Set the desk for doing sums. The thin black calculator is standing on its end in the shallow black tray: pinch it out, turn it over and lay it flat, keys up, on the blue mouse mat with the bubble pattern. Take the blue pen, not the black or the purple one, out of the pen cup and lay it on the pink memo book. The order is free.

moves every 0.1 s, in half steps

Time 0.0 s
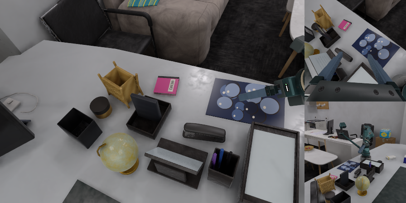C552 R548619339461579548591527530080

R500500500500500500460
R495500491492510506460
R486500480479526515460
R478502467465546526468
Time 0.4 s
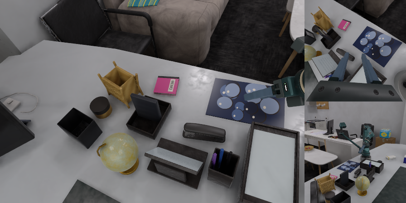C552 R547619337461580546592534520025

R473502458454560533500
R469502450448570535500
R467502447444574536500
R466502446443576534500
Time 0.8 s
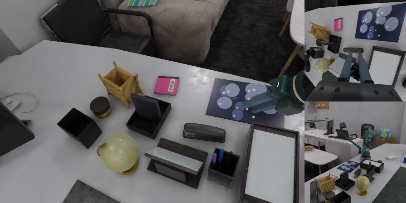C552 R543620330461584538584549476018

R466502446443578531500
R466502446443580529500
R466502446442582527500
R467502444442582524500
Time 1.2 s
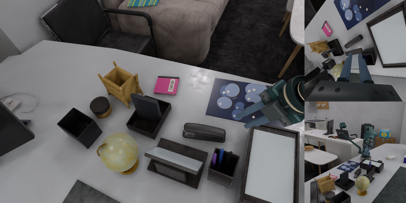C552 R537620320461588527550544426018

R467502444443582521500
R468500446444580517500
R469500450446576516500
R473500458453566513500
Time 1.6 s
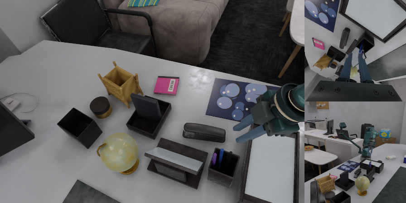C552 R530620310461591514497514401018

R479502468464552509500
R488502479478534505500
R494500489488516502500
hold
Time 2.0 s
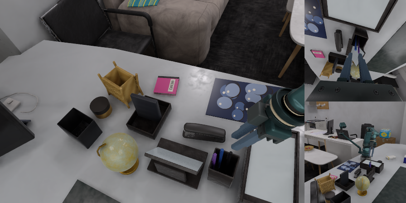C552 R528620306460591509478500403018

hold
R500500500500500500500
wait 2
R498502501500498500500
R494516502500486503500
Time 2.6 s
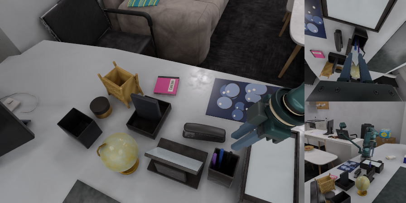C552 R528621306460591509478500402018

R488532505501476504500
R483546504501470504500
R477552503501472504500
R477552503501482504500
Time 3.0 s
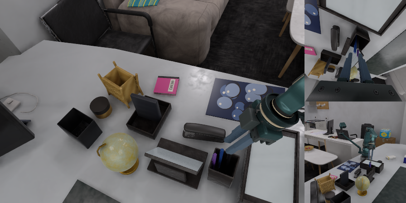C552 R525627307457590503493500400018

R478546502500490503500
R484534500
R490522500
R494512499
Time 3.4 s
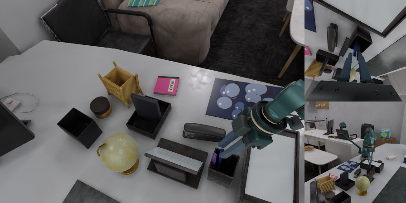C552 R522634307456590501497500400018

hold
hold
hold
R500498500500500500482
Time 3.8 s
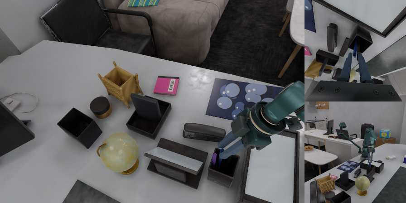C552 R522635307456590501497500400018

hold
hold
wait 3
R500496500
R500474500
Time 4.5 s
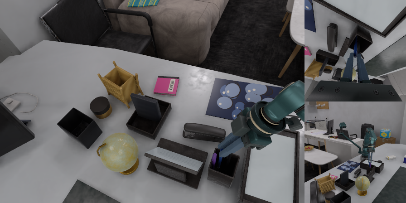C552 R522634307456590501497500400010

R500444500
R501414502
R501398502
R500388500
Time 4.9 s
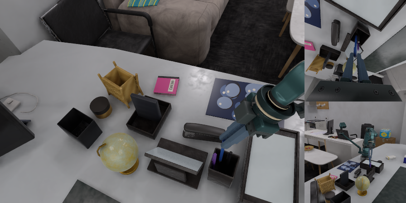C552 R522619307456590501497500400010

R500388500
R500396500
R500406500501500502500
R500428500
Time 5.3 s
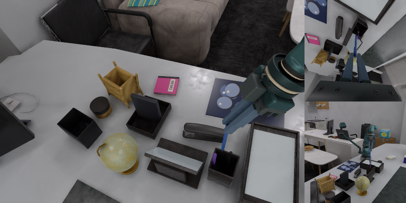C552 R522601307456590501497500400010

R500450500
R500472500
hold
hold
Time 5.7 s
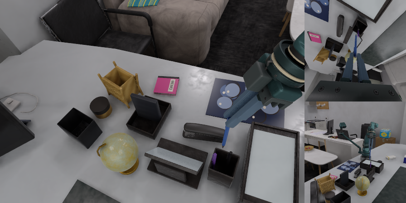C552 R522596307456590501497500400010

hold
hold
R485520526517496502500
R469540554537490504500
R452562583559482503500
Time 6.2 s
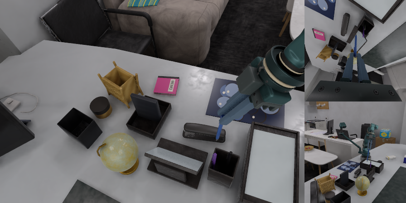C552 R519601312455588511501513401010

R446574599574472501500
R443582607583462494500
R446584607588452487500
R449582604587446480500
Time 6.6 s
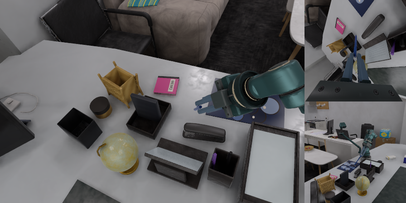C552 R509615331452577542523557422010

R456580601585442471500
R462580596580442465500
R468578594577440458500
R473576593573440453500
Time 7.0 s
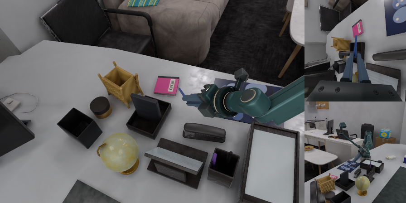C552 R502629348448563558558576470010

R477576594572440449500
R482576595569442448500
R485576595568442447500
R486574597566442448500
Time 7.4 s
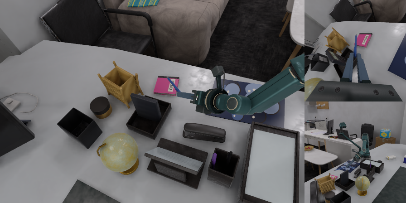C552 R499642365445554564581554524010

R489572597563444448500
R492570594560446453500
R496568589555450457500
R498566577546458467500
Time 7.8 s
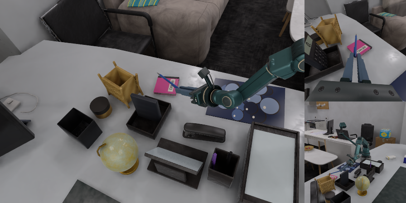C552 R498654381439547564577516562010

R500564557535468476500
R501556536523478487500
R500544518512488493500
R501530507
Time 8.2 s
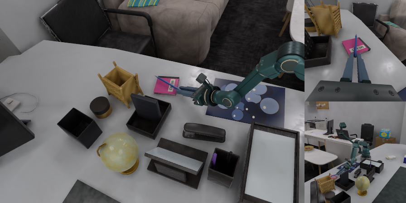C552 R498663387435544562569501572010

R498518501
R500510500
hold
hold
hold
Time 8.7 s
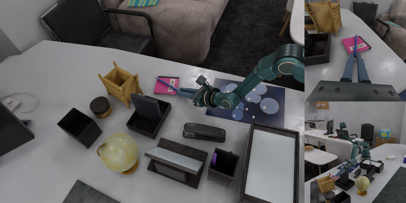C552 R498665388435544562569500573010

R500500500500500500510
R500500500500500500509
hold
hold
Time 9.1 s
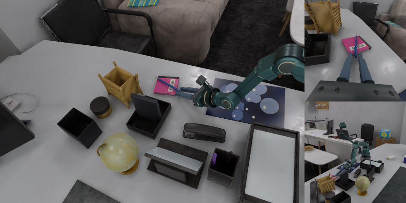C552 R498665388435544562569500573019

R503494497
R509480492
R516464484
R522448479
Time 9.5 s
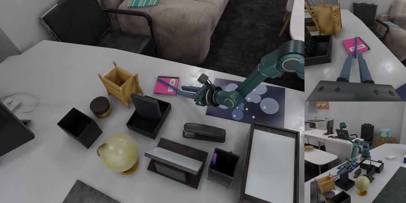C552 R500662386435544562569500573019

R524444475
R523448478
R517464483
hold
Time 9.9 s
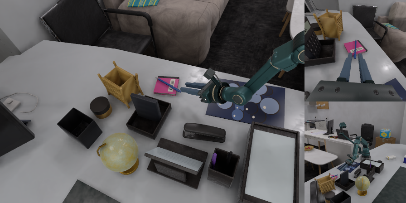C552 R503653382435544562569500573019

R503494497
hold
hold
R486484470502494490529
R470470439502486480500
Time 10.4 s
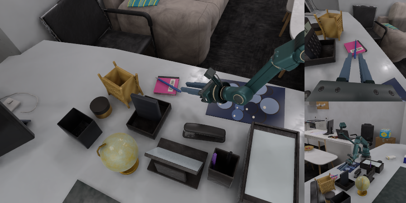C552 R503653381435545561568499573034

R452454404498476473500
R445448390493470472500
R440442383486466480500
R443444389483468488500
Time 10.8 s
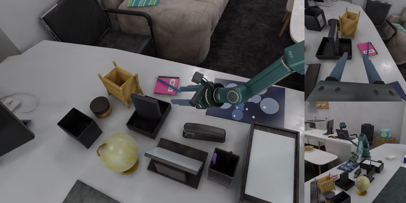C552 R494644364434556550555492583048

R449452410482472497500
R459464435484480500500
R475478466488488502500
R487490485
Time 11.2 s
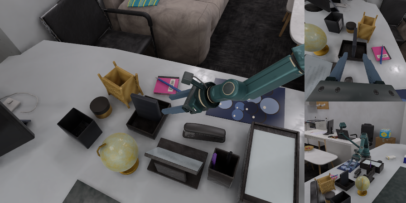C552 R487637351430561535544499590048

hold
hold
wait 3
R500500503
hold
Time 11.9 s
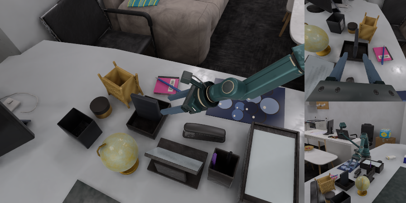C552 R486637350429562533543501590048

hold
hold
R488512507
R473526514
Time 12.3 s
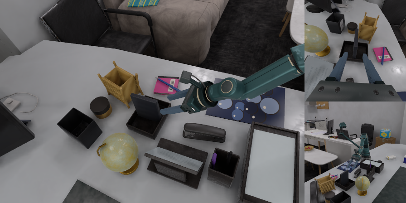C552 R485638351429562533543501590048

R458538522
R454540523
R455538521
R461532519
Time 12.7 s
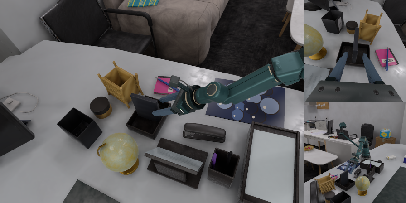C552 R478645355429562533543500590048

R470522514
R479514509
R490508503
R496504501
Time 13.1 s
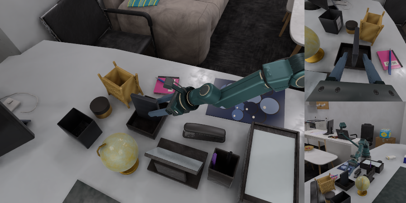C552 R474647356429562533543501590048

hold
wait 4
R499498498
hold
hold
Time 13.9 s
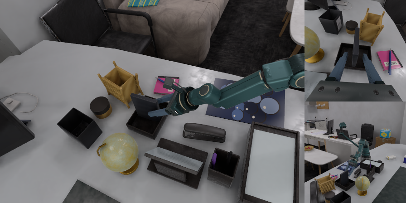C552 R474647356429562533543501590048

hold
R500500500500500500460
R500500500500500500460
R500500500500500500473
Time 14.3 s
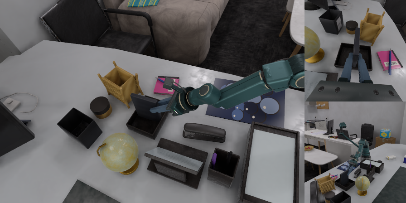C552 R474647356429562533543500590014

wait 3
R500498500
R500488500
R500472500
R498456501503500500500
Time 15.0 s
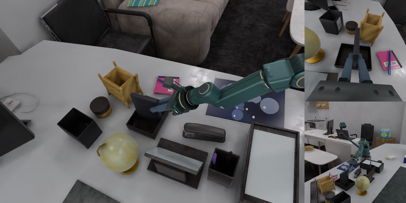C552 R474645356429562533543501590014

R498448501
R500444500
R500444500
R499454498
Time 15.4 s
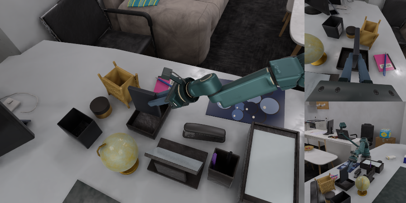C552 R474636357429561534543500590014

R499466498
R499480498
R500490500
R500496500498500501500
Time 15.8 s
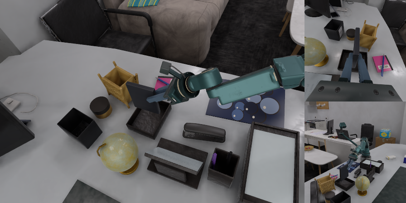C552 R474632356429562534543500590014

hold
hold
R511496504483514504500
R525492508462528508500
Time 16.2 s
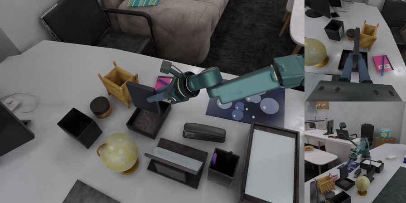C552 R475631356429562534544502590014

R539486512442542511500
R547486516433550513500
R551484518426556514500
R556488518422560512500
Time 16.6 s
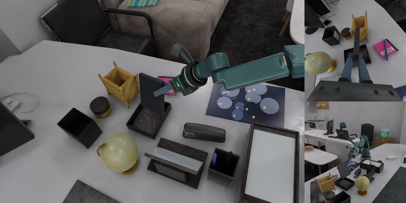C552 R482629359433569528565537566014

R559490519421562511500
R562494519421560508500
R562498519421560505500
R565502519420560504500
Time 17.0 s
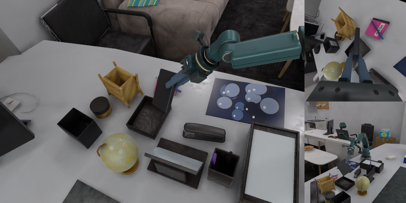C552 R493628363437576517578561514014

R568506517420560501500
R571510517419560499500
R572514516419560496500
R574518517418558492500
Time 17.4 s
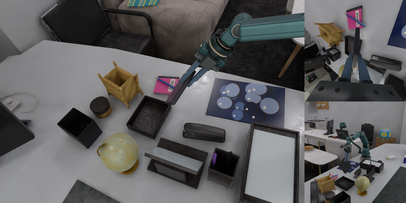C552 R505629366440580500572554456014

R575524516419556489500
R579528518419556486500
R582532515419554486500
R585534515418554485500
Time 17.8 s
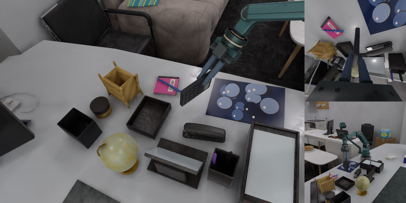C552 R519634369443580480552516416014

R588534516416552483500
R591536513415550482500
R595536512414548483500
R596538509414546483500
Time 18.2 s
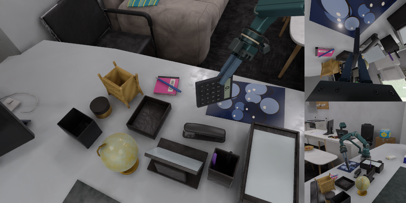C552 R535640371441569459523465409014

R594538508416542483500
R588540503423536485500
R571544498437528490500
R552546494455518493500
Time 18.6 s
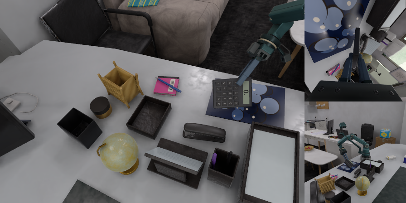C552 R549646372435553445501429430014

R531544493473510496500
R515538493487504497500
R505528496
R502518499
